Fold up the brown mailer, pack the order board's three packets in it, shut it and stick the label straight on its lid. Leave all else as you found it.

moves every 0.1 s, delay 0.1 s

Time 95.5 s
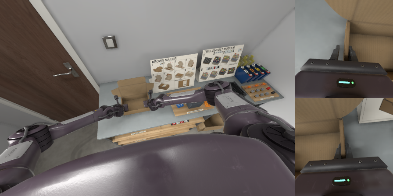C558 R499687360488580558598500521009e572584309 L443686346488582556598500521028e395591263 E488558

L500499500500500500500
R500499499
hold
hold
hold
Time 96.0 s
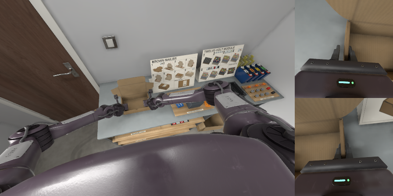C558 R499687360488580558598500521009e572584309 L443685346488582556598500521025e395591263 E488558

hold
hold
L499499498
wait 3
B500496504
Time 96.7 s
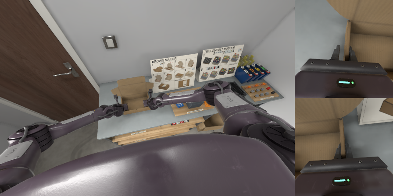C558 R499687360488580558598500521009e572584309 L443685346488582556598499521025e395591263 E488558

B499484517
B499470533
L504499500500500501500 B499461543
B498462541
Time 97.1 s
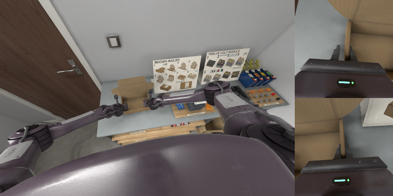C558 R500687360488580558598500521009e573584307 L444686346488582556598499521025e395591264 E488558

L502499500 B498471531
B499486515
hold
hold
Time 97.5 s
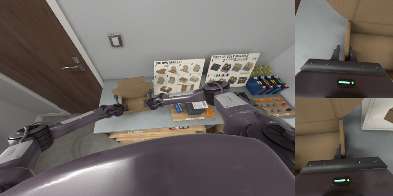C558 R497687360487580558598500521009e568584309 L441685346488582556598500521025e392591262 E488558

hold
hold
hold
hold
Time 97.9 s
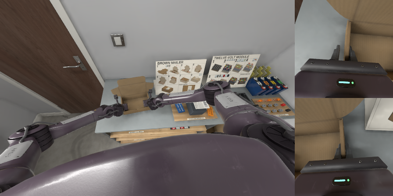C558 R499687360488580558598500521009e572584309 L443686346488582556598500521025e395591263 E488558

hold
hold
hold
R500499499500500500517 L500487499
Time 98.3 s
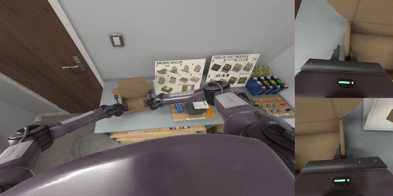C558 R499687360488580558598500521009e572584309 L443686346488582556598500521025e395591263 E488558

R501497499 L500473499500500500515
R501485499 L498460498499502500500
R501471499500500500540 L494454495497506500500e482484493
R508458500498500499540 L483459490493516499500e476476491
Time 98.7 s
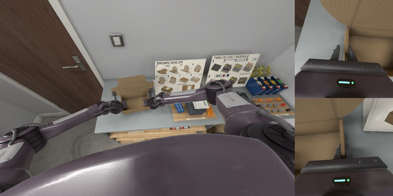C558 R498682360487580558598501521010e573583309 L442673346490583555598500519025e391589260 E488558

R519454500494500498540 L472470484488524499500e473470489
R542467501487500496535 L467477481485527499500e477472489
R567487501480501494500 L463482481486525501500e483475492
R589501501480502493500 L457491481488520504500
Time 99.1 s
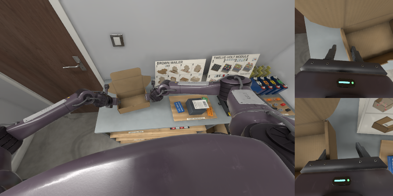C558 R504666358486588545597503525081e583576309 L438658341513590542598494483052e381578257 E488558

R496502499502500501500 L501502498500500500493
R496499500
hold
L496499498500501501500
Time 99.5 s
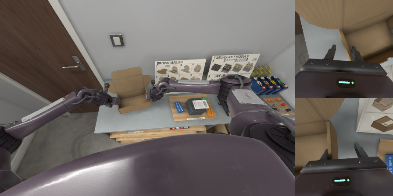C558 R503666357487588545597502525068e583575308 L440658341514590542598493482051e381577256 E488558

hold
hold
R506505502 L497506500500501501500
R507510503502501501500 L497511503501501502500
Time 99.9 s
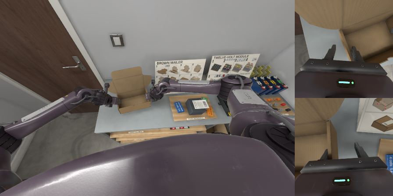C558 R503666357486588545597502525069e583576308 L440658342514589542598493481051e381578257 E488558

R508518505503502501500 L498517505503501502500
R509524506504502502500 L499522507504502502500
R509527507504503502500e496507498 L499527508504503502500
R509529508504503502500e493508499 L499528510504503502500
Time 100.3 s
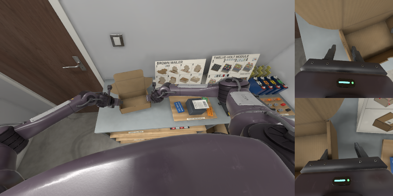C558 R505676360486586549597503522068e582579307 L441667346514587546598496478051e384582258 E488558

R508527507504502502500e493510498 L498527508504502502500
R508525504503501501500e493510498 L498525505503501502500
R507519503502501500500 L497519502
R506514501 L496514499
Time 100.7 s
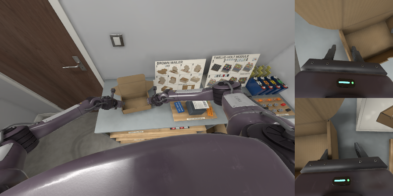C558 R506685362486584553598503521068e579582307 L442676349513586550597498477051e387585259 E488558

R505510500 L495509498
R504507499 L496507498
R502504499 L498505499
R498503498 L502505499
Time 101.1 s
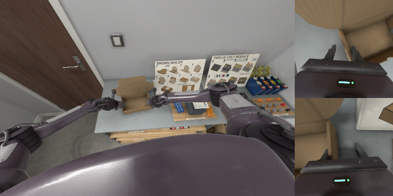C558 R506688362486583554598503520068e577584307 L442679349514585550597498477051e388587260 E488558

R494500498 L505503500
R492499497 L508499501
R494498497 L507496501
Le502497505
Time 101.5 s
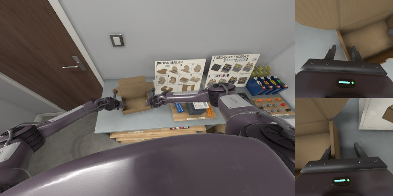C558 R503688361486583553598503520067e576585306 L444680349513586550597499477050e390588260 E488558

hold
hold
R501483499 L500487499
R503466499499500500500e514485503 L498474498500501500490
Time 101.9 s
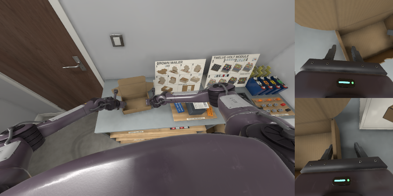C558 R503687361486583553598503520067e576585307 L445679349513586550597499477050e390587262 E488558

R513453499496500499500e521478503 L488465491497502500500
R528452498491500497500e526475500 L477463483492504501500
R551468496484500495500e528476495 L468467478489506502500
R571490491479500494500e528479491 L463474476488506502500
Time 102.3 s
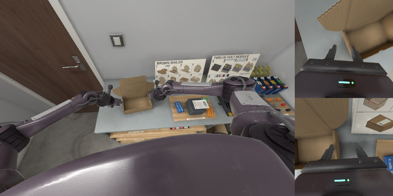C558 R512668361488588545598503520067e586576307 L438664345514589543596498472041e383580259 E488558

R578505484482499495500e531484484 L468482479490505501500
R576512477488499497500e534487477 L478487484492504501500
R572515473493498498500 L488493490
R566515472496498498500
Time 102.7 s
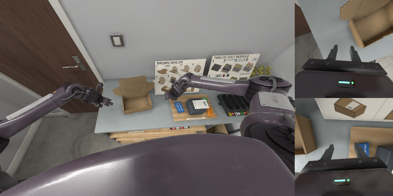C558 R544670353494597524598501521067e601568299 L426657337515594530594496466040e377572255 E488558

R552512477498498499500
R534508484498499500500
R517504492
R505501497500500499500
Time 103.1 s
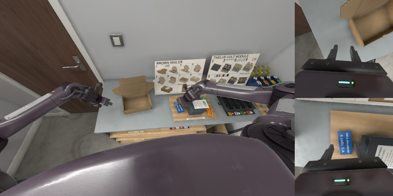C558 R564675345494598520597501524067e611563288 L425657337515594529594496466040e376572255 E488558

hold
hold
R500499499
hold
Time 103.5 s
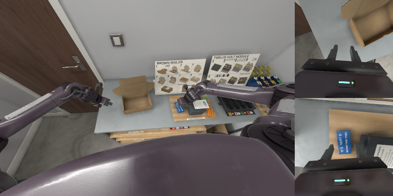C558 R565675345495598520597500524067e612563287 L425657337515594529594496466040e377572255 E488558

R500505499
R499516499
R499524499
R499526498
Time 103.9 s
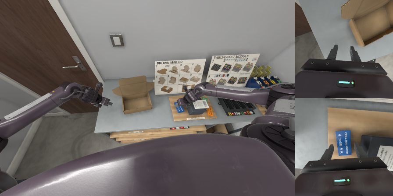C558 R564682345495598520597500524067e610566289 L425657337515594529594496466040e377572255 E488558

R500521498500500500496
R500513498
R500506499
hold
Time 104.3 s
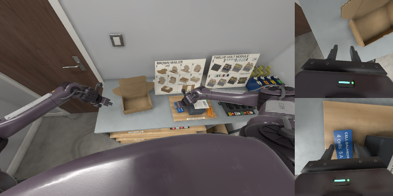C558 R564688345495598520597500523066e608570290 L425657337515594529594496466040e377572255 E488558

R500499499500500500496
hold
R500499500501500500496
Re498497504
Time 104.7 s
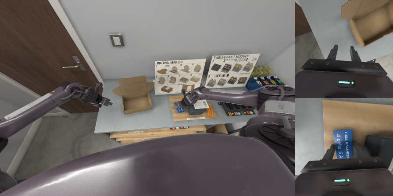C558 R564689345495598521597500524055e608570290 L425657337515594529594496466040e377572255 E488558

R500499498500500500496
R499499499
R499499499500500500496
hold
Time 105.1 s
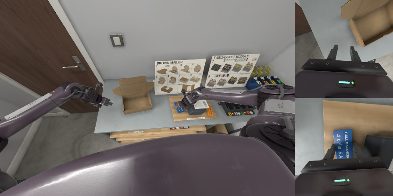C558 R564689345495598521597500524054e607569291 L425657337515594529594496466040e377572255 E488558

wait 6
R500484499
R497470500
R482464507
R464465514
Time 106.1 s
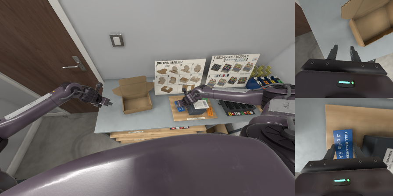C558 R564683345495598521597500523054e609566289 L425657337515594529594496466040e377572255 E488558

R450471521500501500500
R443479524
R440485521e460511534
R438488516500501500500e455510533
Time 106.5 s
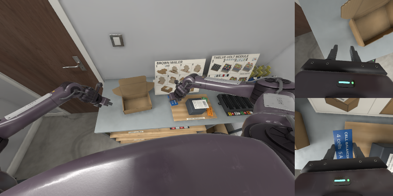C558 R545670354495598521597500523054e601568298 L425657337515594529594496466040e377572255 E488558

R437492508e453510529
R436496502e450511525
R436499497e449511520
R436502493e446511516
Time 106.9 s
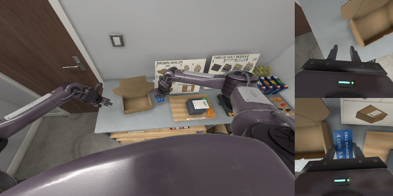C558 R517667358495598521598500522054e582572310 L425657337515594529594496466040e377572254 E488558

R439504491
R443503491
R454502492
R468501494
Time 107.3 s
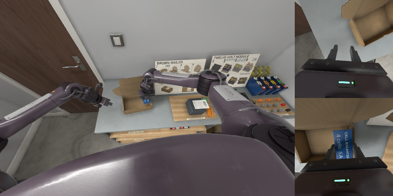C558 R490669355495598520598500522054e560577315 L425657337515594529594496466040e377572254 E488558

R484500497
hold
hold
hold
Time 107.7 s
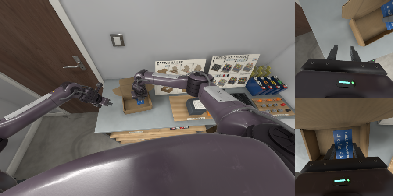C558 R481669354495598521598500522054e552578316 L425657337515594529594496466040e377572255 E488558

hold
hold
R501499499
R502499499
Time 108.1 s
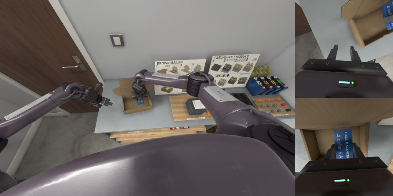C558 R481669354495598521598500522054e552578315 L425657337515594529594496466040e377572254 E488558

hold
R502499499500501500500
hold
hold
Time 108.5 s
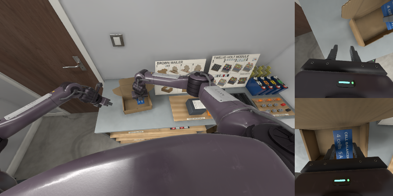C558 R481669354495598521598500521054e552578315 L425657337515594529594496466040e377572254 E488558

R501510499
R502522499
R502531499e488510495
R501535499e485511494
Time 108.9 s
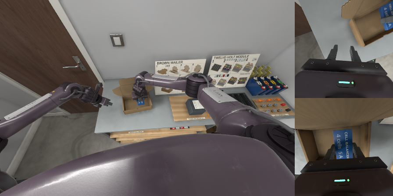C558 R481674354496598520598500521054e551580315 L425657337515594529594496466040e377572255 E488558

R501531499
R501524498
R501514499
R501507499
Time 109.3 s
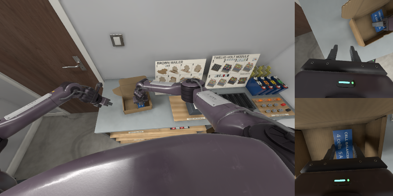C558 R481689354495598520598500521054e545585311 L425657337515594529594496466040e377571254 E488558

hold
R501500499
hold
hold
R501499499500500500510
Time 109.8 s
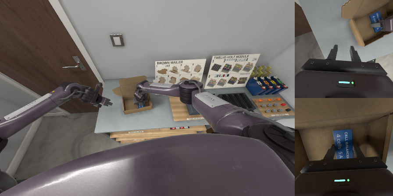C558 R481690354495598521598500521054e545586311 L425657337515594529594496466040e377572255 E488558

hold
hold
hold
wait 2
R502496499
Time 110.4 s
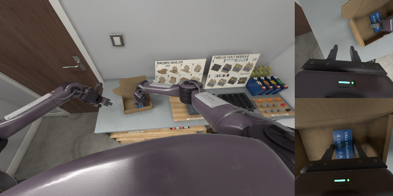C558 R481690354495598521598500521064e544586311 L425657337515594529594496466040e377572255 E488558

R502482499
R503465499500500500493
R509449500e521479512
R521444501499501500500e529475512
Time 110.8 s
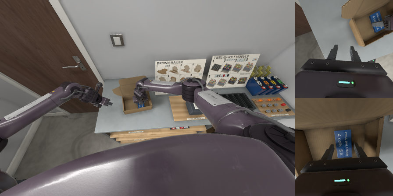C558 R482680354495598521598500521064e551580314 L425657337515594529594496466040e377572254 E488558

R546462504498502500500e542481505
R568485507497502500500e554488496
R579497508496503500500e556490490 L502499499
R581499508496503500500e552490486
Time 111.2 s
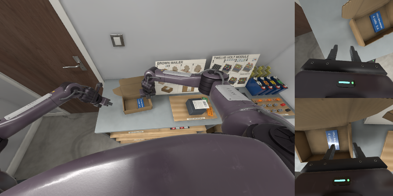C558 R500667356496598519598501519057e568575315 L425657337515594529594496466040e378572255 E488558

R579500507498504500500e549489482
R578500505499506499500
R578500503499509499500
R578501502500511500500
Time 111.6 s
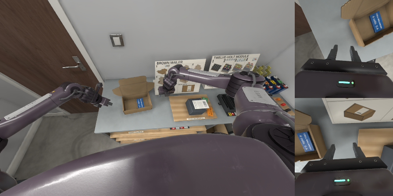C558 R538667360498599515599501510057e595569304 L425657337515594529594496466040e377572254 E488558

R579502501501511500500
R579502501502511499500e528487476
R578502501502512499500e523486478
R578502501502512500500
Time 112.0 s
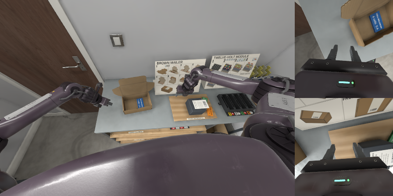C558 R568668361500599517600500496057e606564295 L425657337515594529594496466040e376572255 E488558

R578502500502512500500
R577501500502512499500
R574503500502511499500
R568505501502510499500
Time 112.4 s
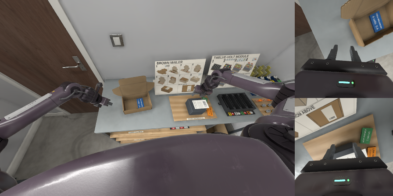C558 R607669362504598519597501475057e613561285 L425657337515594529594496466040e376572255 E488558

R547513500501508499500
R523519499
R507513499500501500500
hold
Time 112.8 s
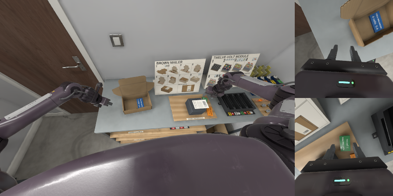C558 R624675362506598519594500467057e611565287 L425657337515594529594496466040e376572255 E488558

hold
hold
hold
hold
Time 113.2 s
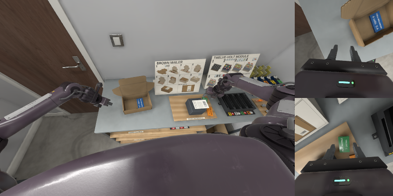C558 R625676362506598520594501466057e611565287 L425657337515594529594496466040e376572255 E488558

R498499499
R497499499
hold
hold
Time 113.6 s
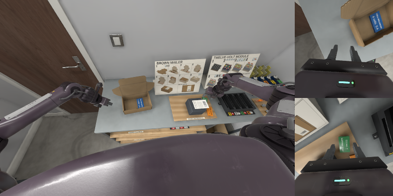C558 R624676362506598520594501466057e611565287 L425657337515594529594496466040e376572255 E488558

hold
R500510498
R501522499500501500500
R500526499e484516513
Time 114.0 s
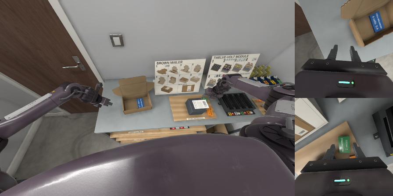C558 R624679362506598519594501466057e611566288 L425657337515594529594496466040e376572255 E488558

R500524499501500500496
R500516500501500499500
R499508498
R499502498
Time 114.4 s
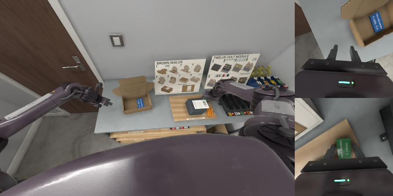C558 R625689362507598520594500466053e605573291 L425657337515594529594496466040e376572254 E488558

R500499498500500500496
hold
R499499499500500500496
R499499499
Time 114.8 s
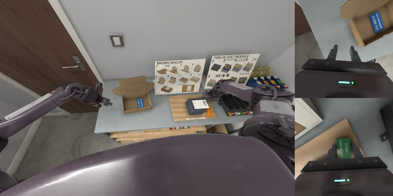C558 R625689362507598520594500466046e604573292 L425657337515594529594496466040e376572255 E488558

R499499499500500500496
hold
R499499498500500500496
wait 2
R499499498500500500506
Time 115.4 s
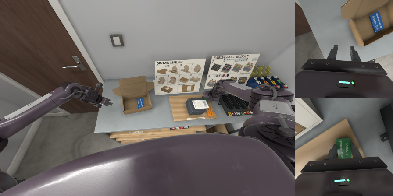C558 R625689362507598520594500466044e604573292 L425657337515594529594496466040e376572255 E488558

R500496499
R504485502
R509470505
R509454504
R503444503
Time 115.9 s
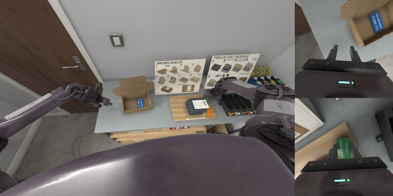C558 R627681364507598519594500466044e609567289 L425657337515594529594496466040e376572254 E488558

R482450500500497500500
R459465498500494500500
R442483497500492500500
R435496497500491500500e497498506
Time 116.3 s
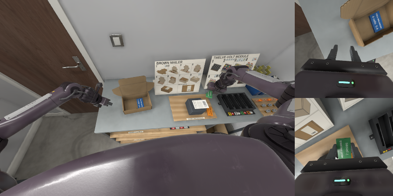C558 R620663365506598520595500470044e614559285 L425657337515594529594496466040e376572255 E488558

R432503495500491500500
R432502496500491501500
R433502495500491501500
R433501496500490500500
